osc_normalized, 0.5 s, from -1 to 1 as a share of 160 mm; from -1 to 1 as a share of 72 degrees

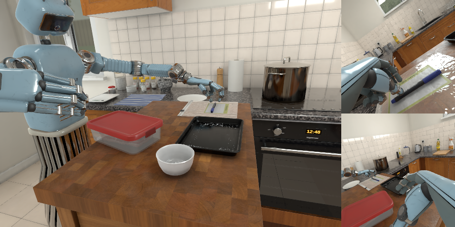R 449 -394 229, -41 65 -65, 84 54 0, 108, tips 16 23 126, 25 155 127, 7 155 127, -11 156 122, -28 156 103. L 705 322 35, 20 -10 -98, -98 0 -20, 24, tips 18 -91 122, 25 -132 127, 7 -132 127, -9 -63 73, -20 -60 67. Camera 847 -725 339, -31 89 -33, 95 31 -6

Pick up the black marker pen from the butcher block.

[0.000, 0.000, 0.000, 0.000, 0.000, 0.000, -1.00, 0.000, 0.000, 0.000, 0.000, 0.000, 0.000, 0.000, 0.000, 0.000, 0.000, 0.000, 0.000, 0.000, 0.000, 0.000, 0.002, -0.001, -0.135, 0.037, 0.006, 0.004, 0.53, 0.000, -0.004, -0.007, 0.000, 0.000, 0.000, 0.000, 0.000, 0.000, 0.000, 0.000, 0.000, 0.000, 0.000, 0.000]
